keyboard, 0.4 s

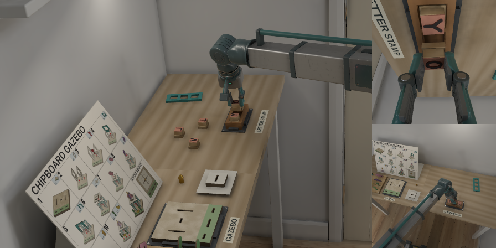R 56 930 1781, 10 94 34, -97 1 26, 25. Base. Camera 1805, -6 49 87, 99 11 0

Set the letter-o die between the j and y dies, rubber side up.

> f3 x9
